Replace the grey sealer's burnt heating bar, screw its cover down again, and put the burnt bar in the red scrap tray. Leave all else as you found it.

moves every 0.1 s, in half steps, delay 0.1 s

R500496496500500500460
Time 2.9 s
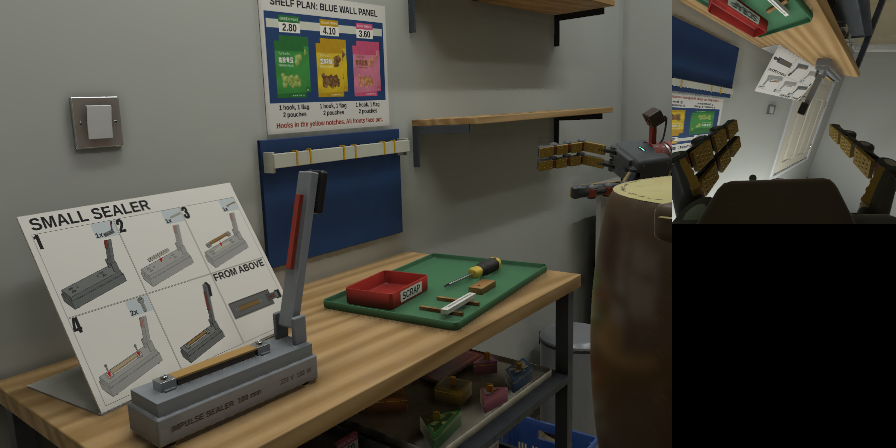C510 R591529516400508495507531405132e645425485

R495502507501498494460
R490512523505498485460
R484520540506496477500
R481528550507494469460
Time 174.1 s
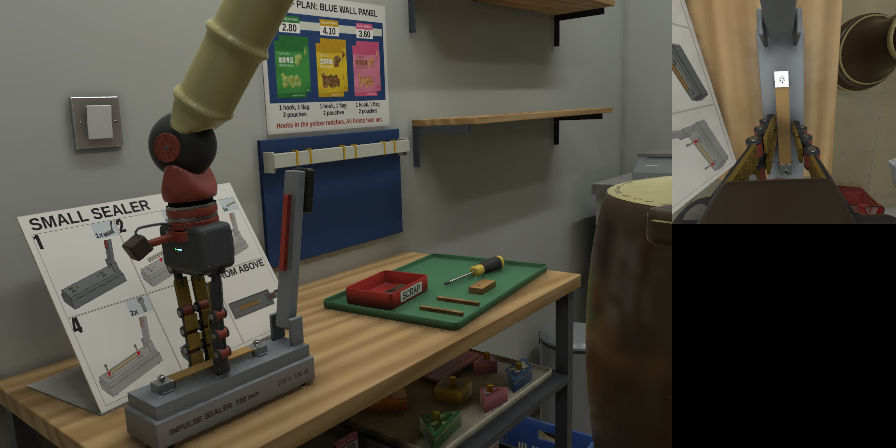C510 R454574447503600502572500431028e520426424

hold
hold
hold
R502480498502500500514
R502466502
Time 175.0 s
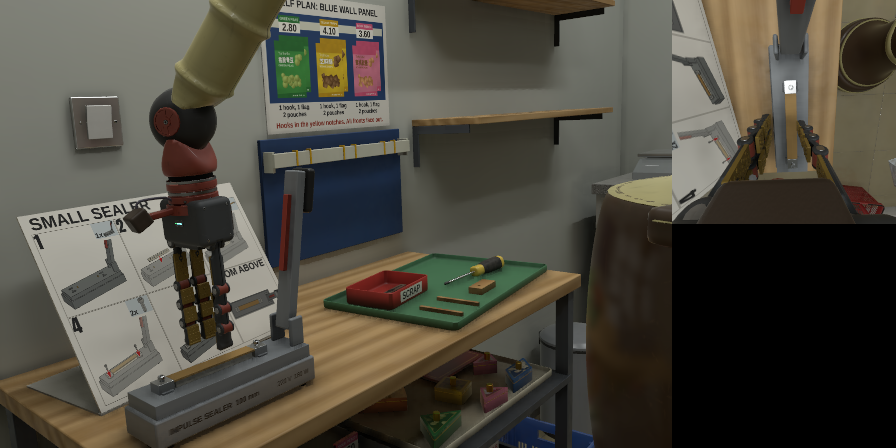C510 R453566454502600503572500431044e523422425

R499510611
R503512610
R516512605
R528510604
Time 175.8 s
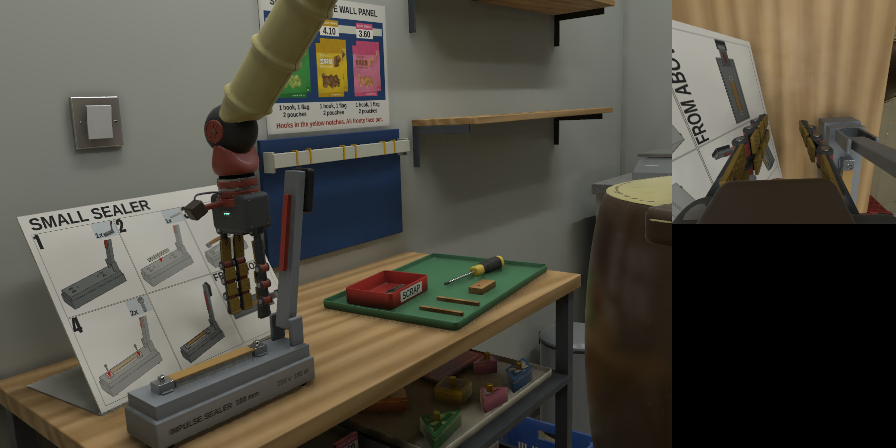C510 R463571499502600502571500430050e527433450

R584500574
R587498570
R591496565
R593496565500502500500
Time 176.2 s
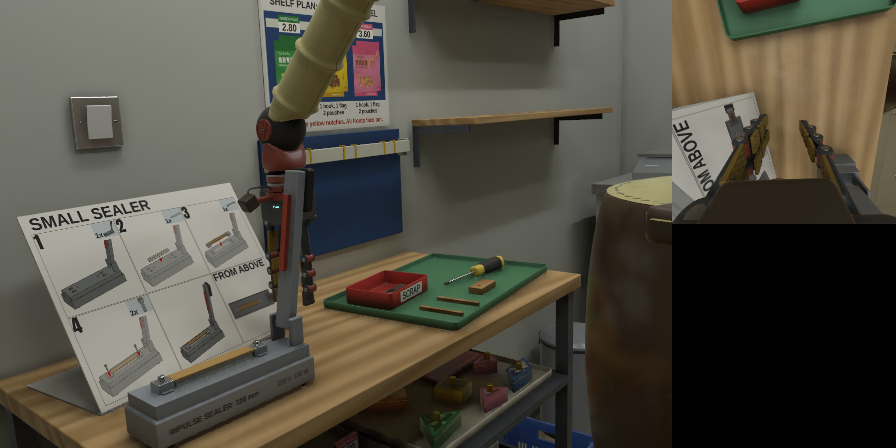C510 R480572515501600501571500430050e536431460

R593494565
R593494567
R589492568
R587490570
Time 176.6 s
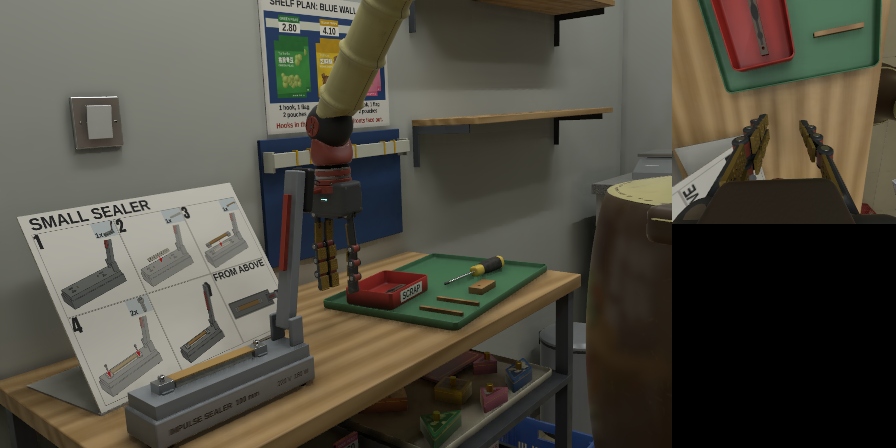C510 R500571530501600501571500429050e546429468

R587490572500502500500
R587490572
R587490572
R587490572
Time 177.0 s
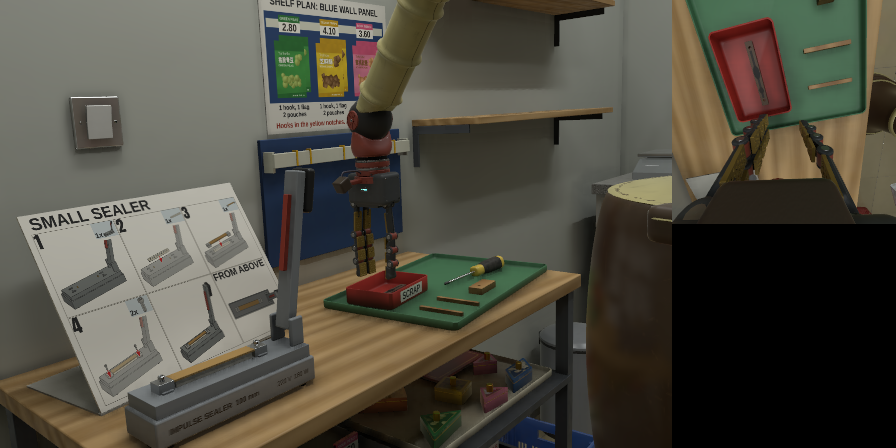C510 R518570545500600501570500429050e557429476

R586490574
R584488574500502500500
R583490572
R584488576
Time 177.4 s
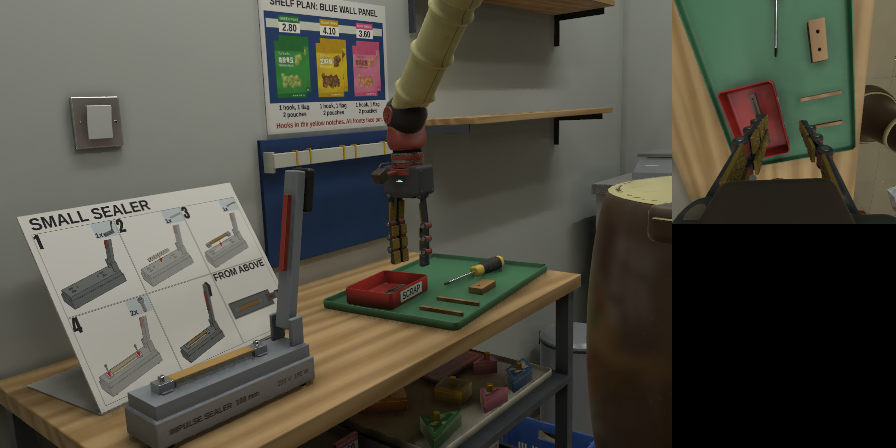C510 R536568561501600500569500428050e567432485

R584488576
R584488574
R584488574
R582488574502502502500
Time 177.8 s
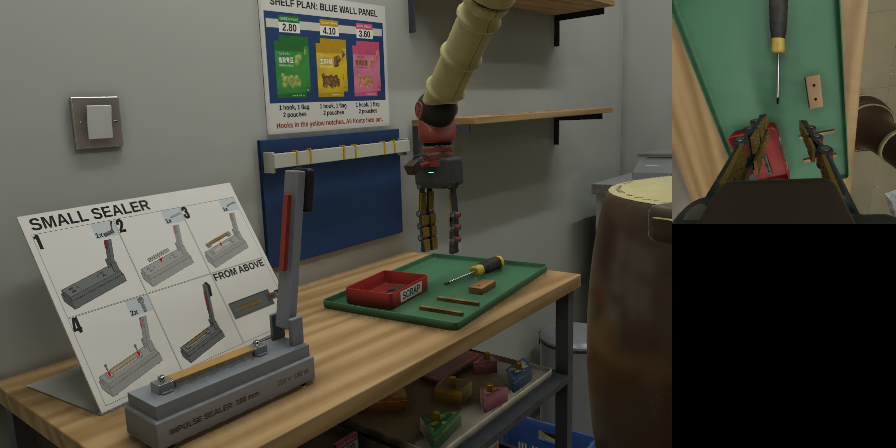C510 R554566578501600500569499428050e577437492

R575490569
R566492562
R549498545
R533504529500500500500
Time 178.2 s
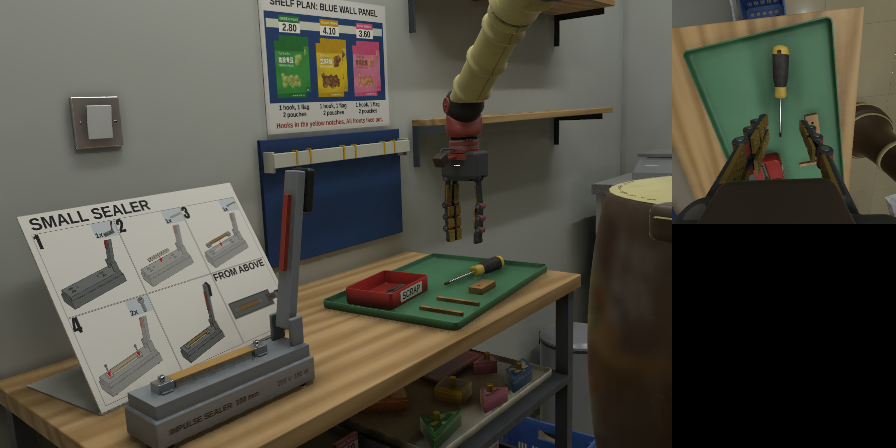C510 R569565592500600500569500427050e586445499

R515504511
hold
hold
hold
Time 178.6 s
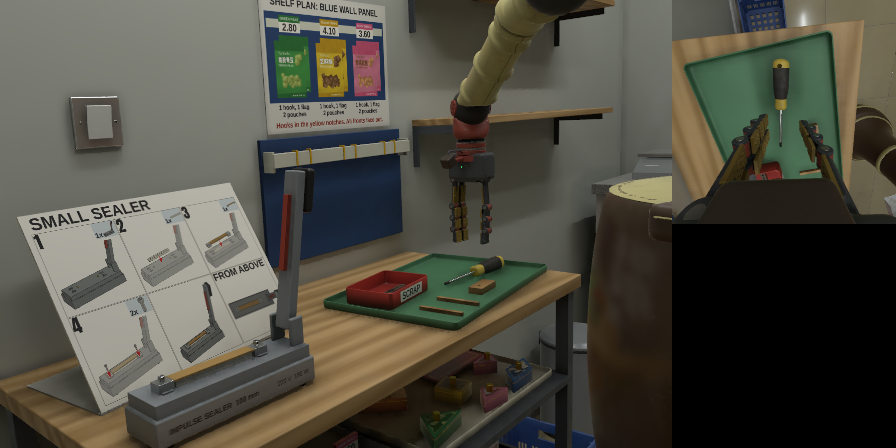C510 R572567595499600499569500427050e589450502

hold
hold
R498498496
R496496496
hold
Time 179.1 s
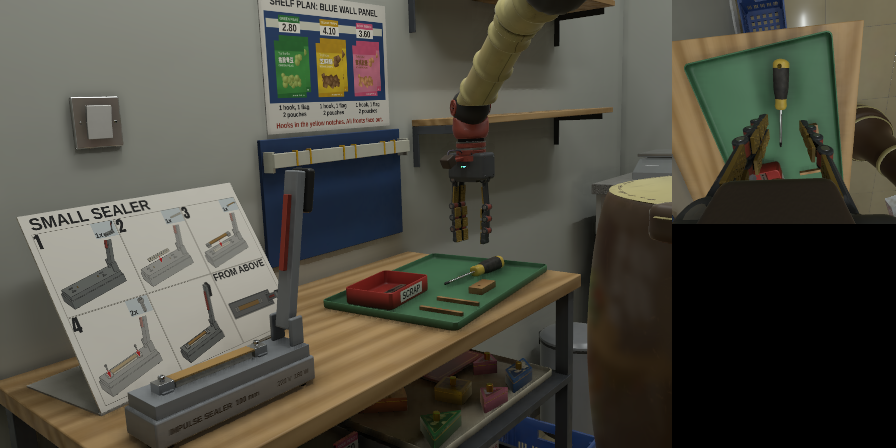C510 R572567595499600500569500427050e589450502

hold
R500496496
hold
hold
hold
R500496496
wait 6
R517512514500504500500
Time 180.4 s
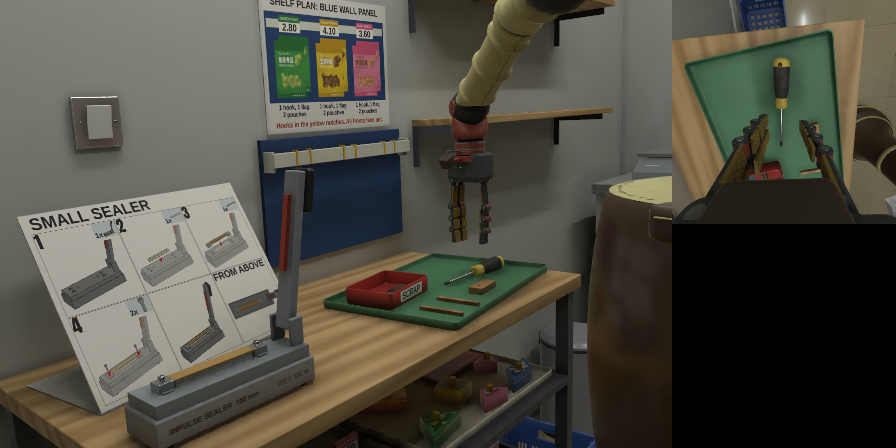C510 R572567595499600500569500427050e588450501

R535528533500506500500
R546542540500506500500
R542542542502506500500
R538542535502506500500
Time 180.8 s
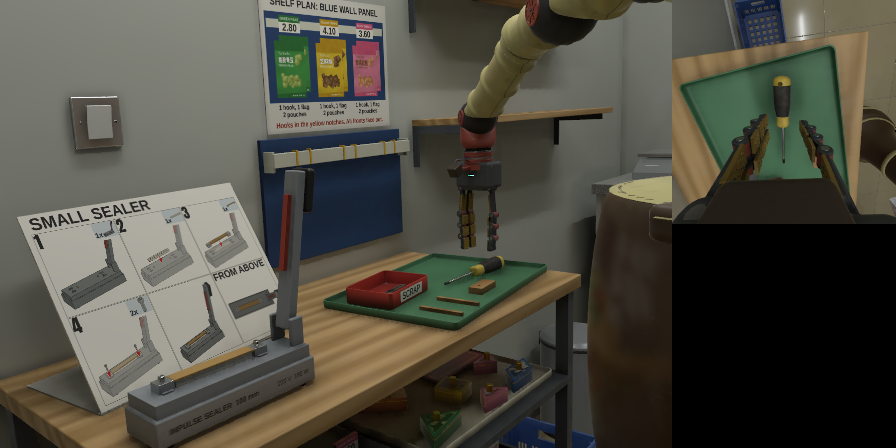C510 R579573603500600499566500425050e591461505

R526544520
R513544507
R506538497
R501526494
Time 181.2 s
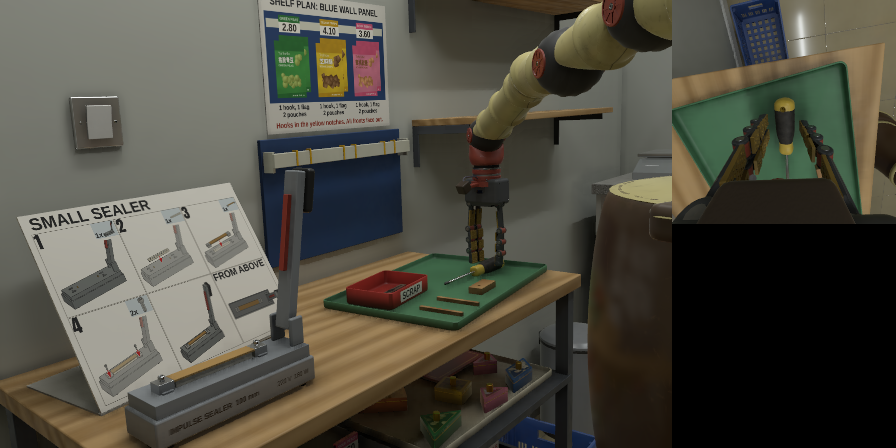C510 R584583608499600499564500423050e595481507

R501510492
hold
hold
hold
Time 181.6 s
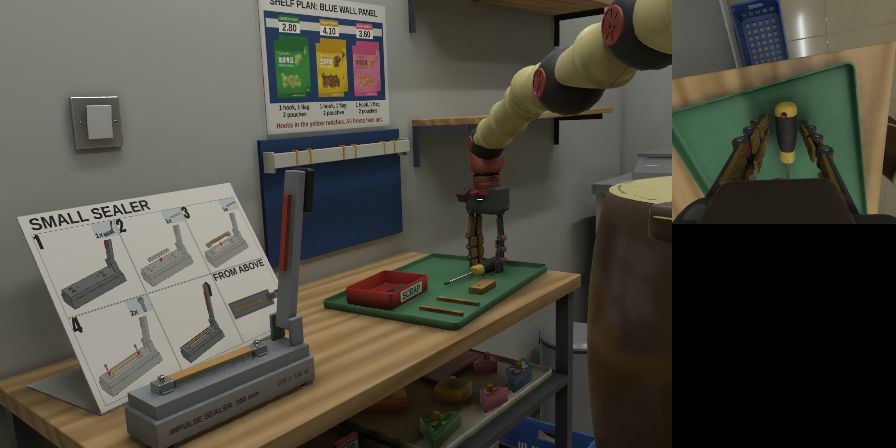C510 R584587608500600500564500423050e595489507

R499494486500500500480
hold
hold
hold
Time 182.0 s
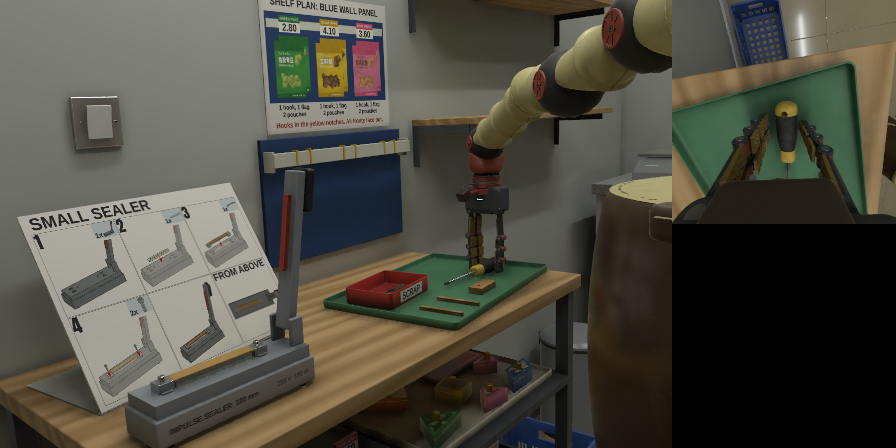C510 R584587608500600499564500423050e595490507

hold
hold
hold
hold
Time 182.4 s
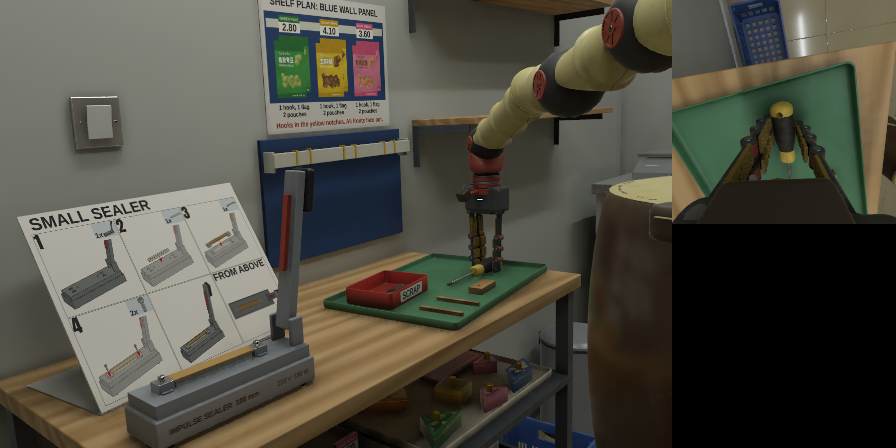C510 R584587608500600499564500423034e595490507

hold
R501494486502500500495
hold
hold
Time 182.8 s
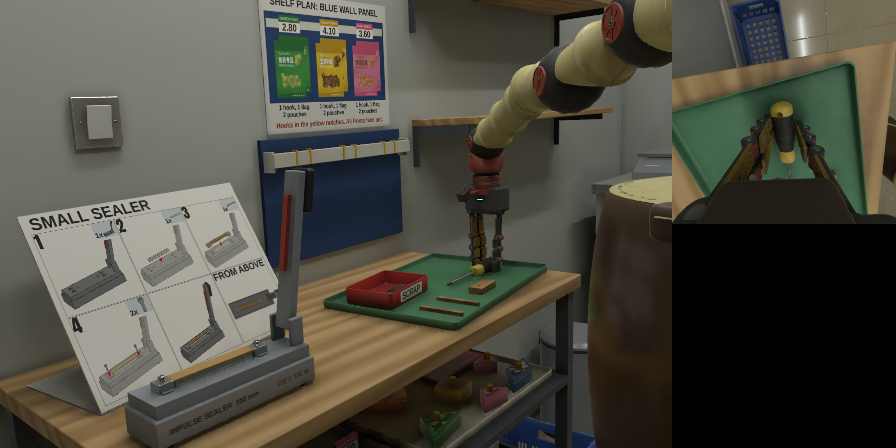C510 R584587608500600500564500423033e595488507

hold
hold
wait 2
R501478490
R499464490
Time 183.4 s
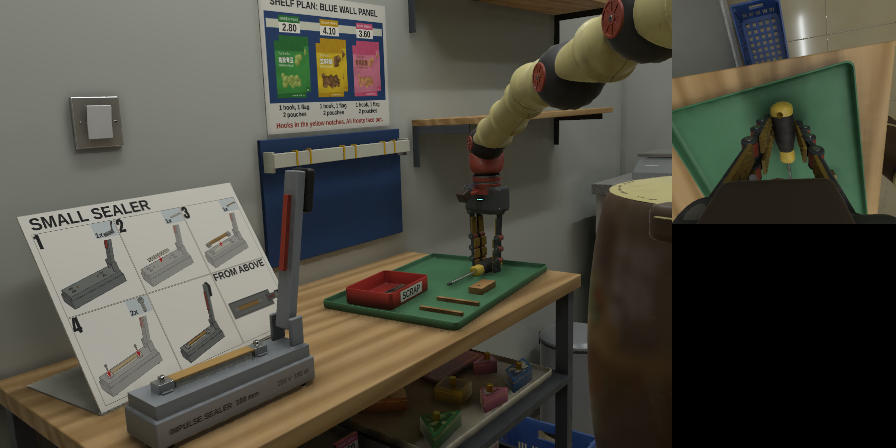C510 R584587608500600500564500423033e595487507

R499458492506496499500
R497468488512492501500
R497470488514490501500
R497470488514490501500
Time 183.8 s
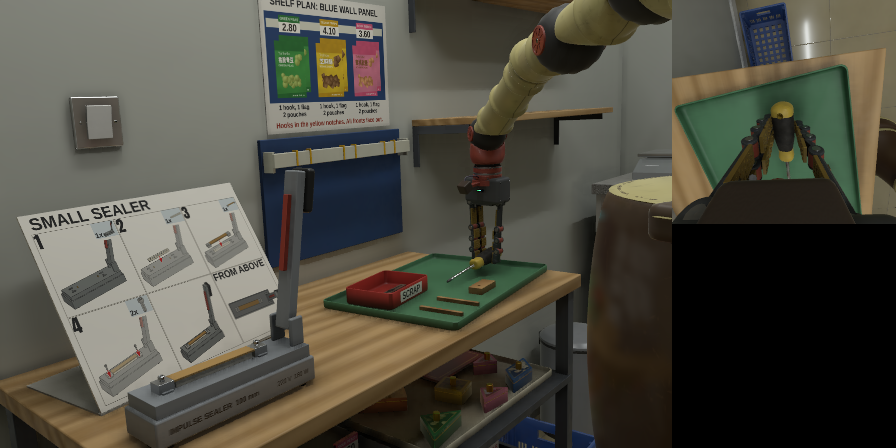C510 R584580607499600506567505426033e595473506

R495468490518486500500
R493460493526480501500
R491450493530478501500
R493448489532478499500
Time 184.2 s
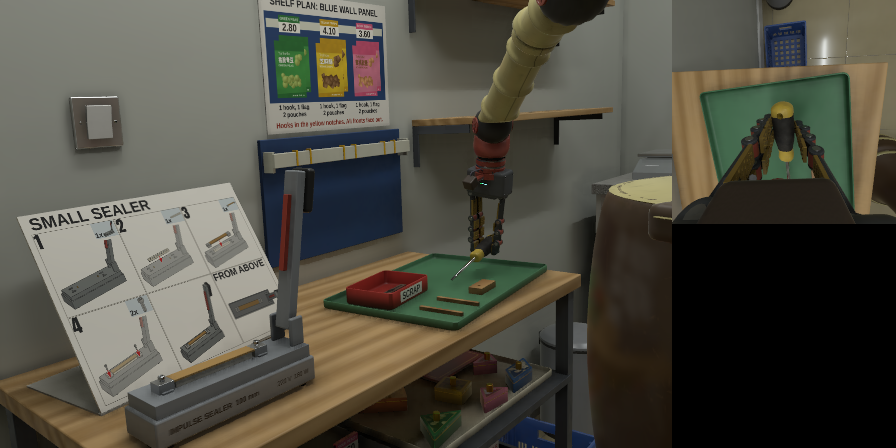C510 R583574606498597522575516436033e595454502

R493452489532478497500
R491456491532478495500
R491458493532480495500
R491460493532480495500
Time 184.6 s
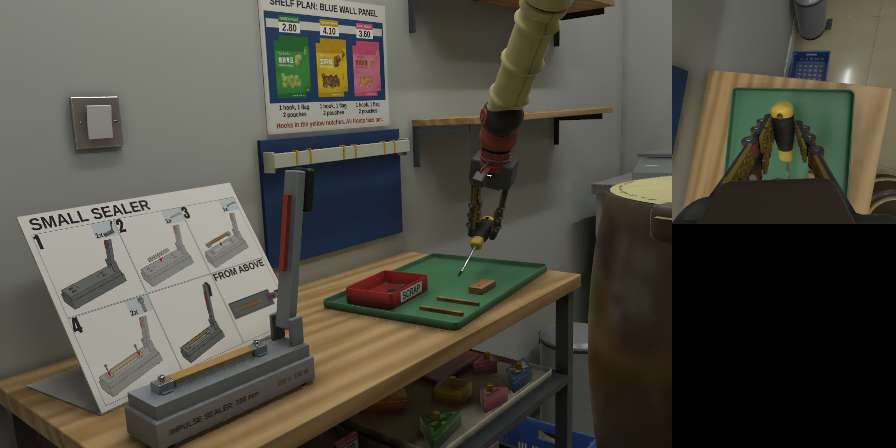C510 R581564605495589544585527455033e595438493

R493464493531480493500
R493466493529482493500
R493470493527484491500
R493472493529484491500
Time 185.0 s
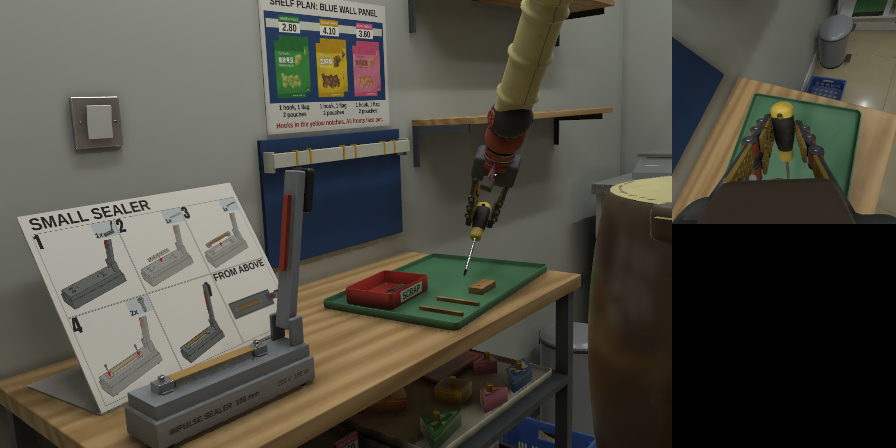C510 R579558604492577563591531474033e595430486

R493472493533484489500
R495474490535484489500
R495476492535486489500
R493482493533486487500
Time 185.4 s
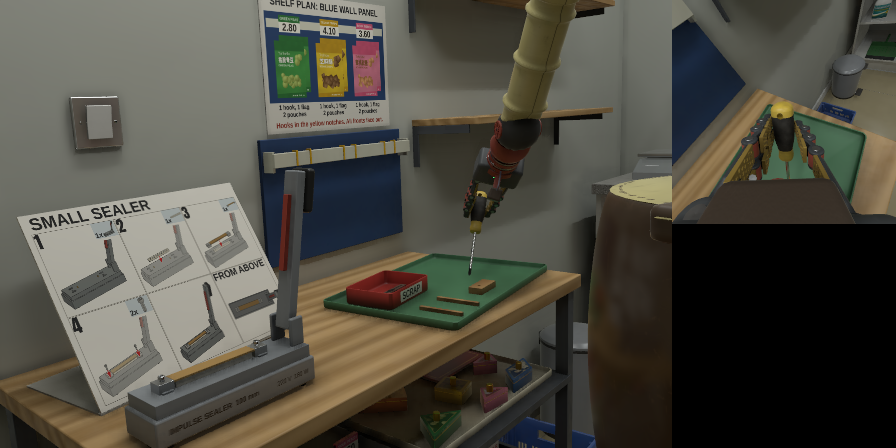C510 R578553603489561578596527492033e595429482

R491484493535486487500
R491486493535488487500
R493490491535490487500
R493492493535490485500
